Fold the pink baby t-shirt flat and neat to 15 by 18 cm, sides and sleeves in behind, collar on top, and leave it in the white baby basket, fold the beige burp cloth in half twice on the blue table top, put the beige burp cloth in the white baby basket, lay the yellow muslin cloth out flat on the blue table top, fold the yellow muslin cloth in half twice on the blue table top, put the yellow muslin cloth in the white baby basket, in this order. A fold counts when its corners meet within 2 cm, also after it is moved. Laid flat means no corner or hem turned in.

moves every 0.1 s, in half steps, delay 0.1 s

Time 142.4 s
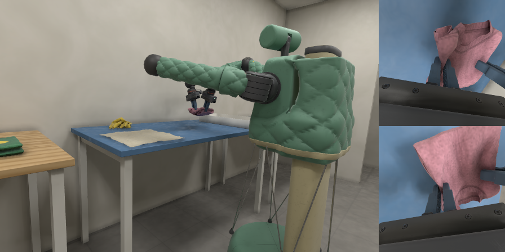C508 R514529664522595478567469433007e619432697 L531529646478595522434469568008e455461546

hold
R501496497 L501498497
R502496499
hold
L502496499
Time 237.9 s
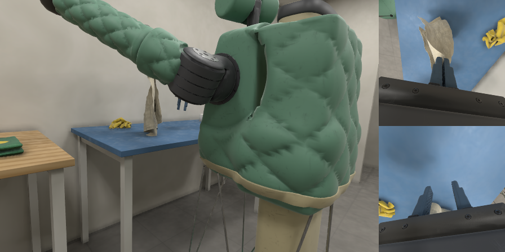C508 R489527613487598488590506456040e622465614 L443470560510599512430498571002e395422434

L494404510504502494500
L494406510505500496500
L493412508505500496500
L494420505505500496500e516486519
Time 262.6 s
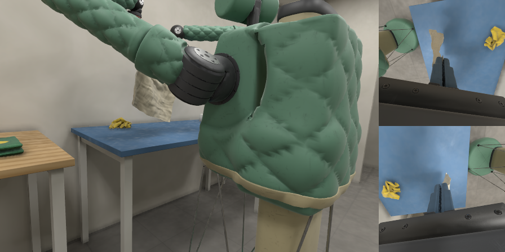C508 R483464578504600497577495436002e608405590 L431448526501600500455500589002e391420409

R523480483511508495500 L512528474500474500500e495506485
R521482483512508497500 L510528475500476500500
R519484484510508498500 L509524478500478500500
R518486487509506496500 L508522480500480500500
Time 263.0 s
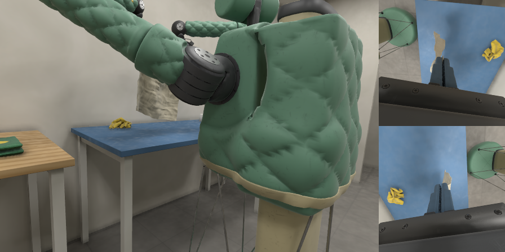C508 R487461575507600505572498431002e610401586 L433455521501600500439500579002e391421404

R515488490507504497500 L507520483500484500500
R512492492505504497500 L505514487500490500500
R508494494 L505506491500494500500
L502500495
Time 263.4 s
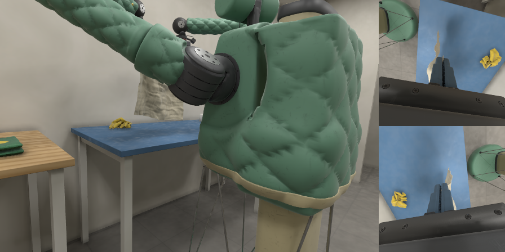C508 R490459573510599509570500429002e610399584 L435459518501600501431500572002e390422401

L500498496
hold
hold
hold
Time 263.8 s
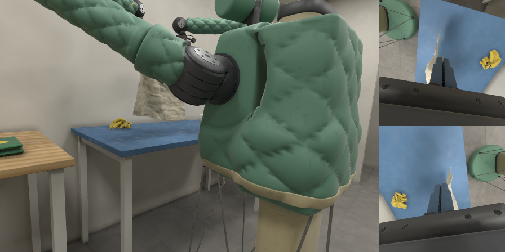C508 R490459573510599509570500428002e610399584 L435459518501600501430500572002e390422401

hold
hold
hold
hold
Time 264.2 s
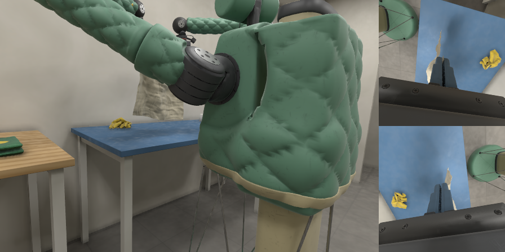C508 R490459573510599509570500428002e610399584 L435459518501600501430500572002e390422401

B500497500
B500491500
B500484500
B500476500
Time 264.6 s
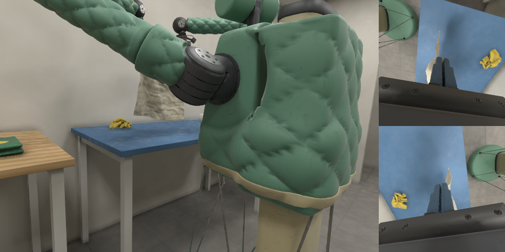C508 R492459575510599510570500428002e613399587 L437459520502600501430500572002e393422404

B500469500
B500463500
B500458499
B500452499
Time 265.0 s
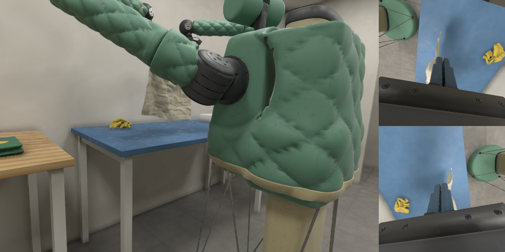C508 R504459586510599509570500428002e625399598 L449459532501600501430500572002e404422415

B500447500
B500444500
B500440499
B500439499
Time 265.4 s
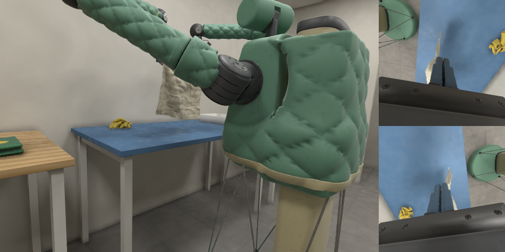C508 R519459601510599509570500428002e642399615 L464459546501600501430500572002e421422432

B500436499
B501437499
B501437499
B500439499
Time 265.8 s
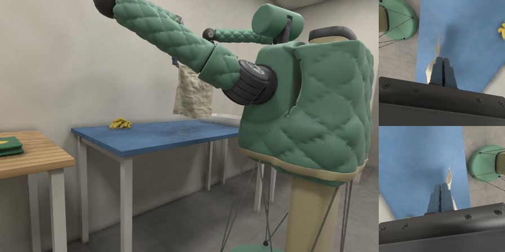C508 R540459621510599509570500428002e662399634 L484459566501600501430500572002e441422452

B500442499
B500446499
B500449500
B500454500
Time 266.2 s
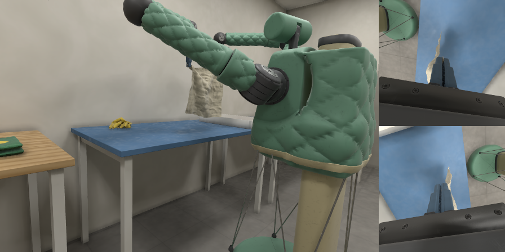C508 R560459640510599509569500428002e680399651 L505459586501600501431500572002e459422469

B500459499
B500464499
B500471500
B500479500
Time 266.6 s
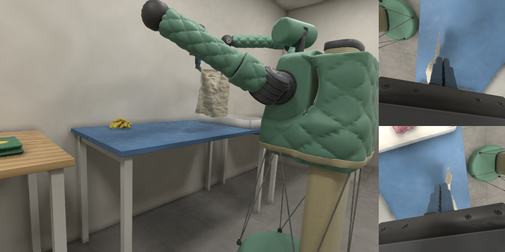C508 R571459650510599509569500428002e692399662 L515459596501600501431500572002e470422480

B500486500
hold
hold
hold
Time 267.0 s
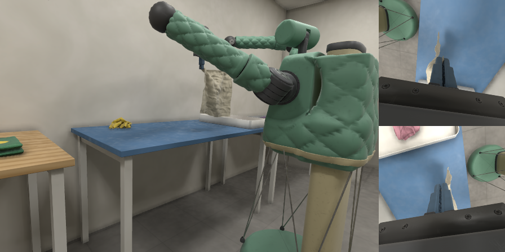C508 R574459654510599509569500428002e694398664 L519459599501600501431500572002e473422482

hold
hold
R504498500 L504496500500500500500
hold
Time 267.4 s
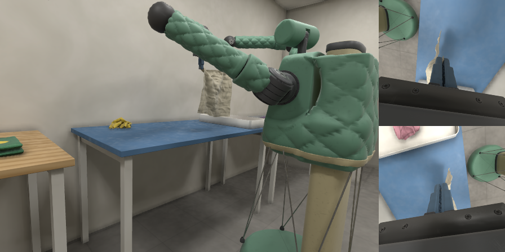C508 R574459653510599509569500428002e694399664 L518459599502600501431500572002e473422482

hold
hold
hold
hold
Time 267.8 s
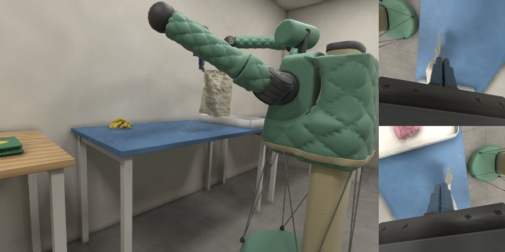C508 R574459653510599509569500428002e694399664 L519459599502600501430500572002e473422482

hold
hold
hold
hold
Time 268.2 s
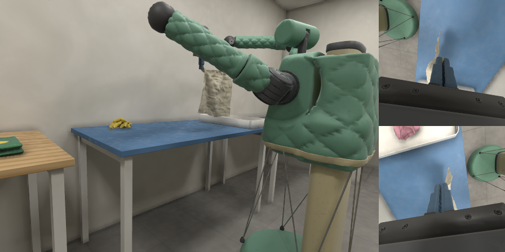C508 R574459653510599509569500428002e694399664 L519459599502600501430500572002e473422482

hold
hold
hold
R502498499 L500498496
R500500491 L498498490
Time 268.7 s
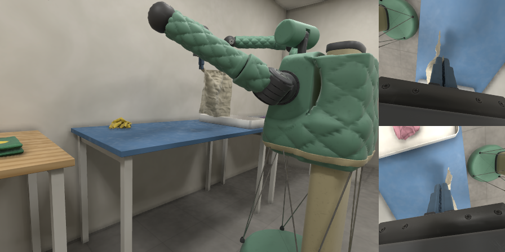C508 R574459653510599509569500428002e694399664 L519459599502600501430500572002e472422482

R497502484 L495500480
R493504470 L491504467
R489508459 L486506456499500503500
R488512451e466488494 L484508448
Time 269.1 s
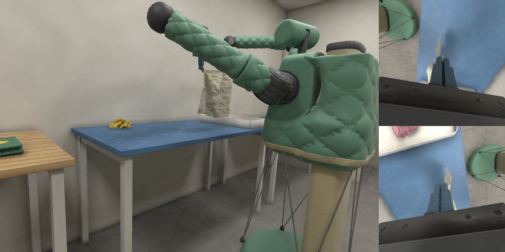C508 R572460647510599509569500428002e691397663 L517461593501600501430500572002e471424476

R486514447500498500500e463486491 L482512444
R483516446e457488494 L481514442498500501500
R482520449e455492495 L480514445
R486522456 L482516453496500502500
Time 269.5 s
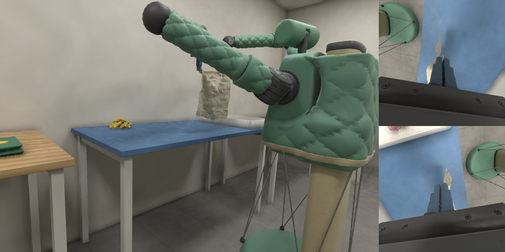C508 R568464636510599510570500428002e685394661 L513464582501600501430500572002e469429465

R488522466 L484518461
R488522479 L486520476e495516480
R489524490 L486522489
R486528498497500499500 L483526497498500501500
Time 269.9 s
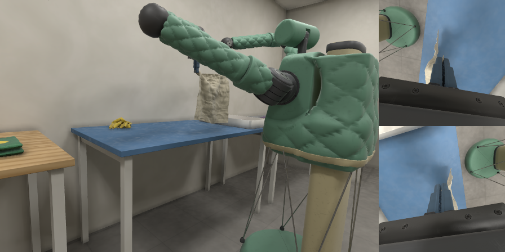C508 R565469631510599510570500428002e679393660 L510469576501600500430501571002e469433459

R480534505496500497500e455512513 L479532501497500499500
R477538511496500497500e452514512 L475536508495500498500
R476538516496500497500e454520515 L473538513494500496500
R479542521496500495500e454526520 L475540518494500496500
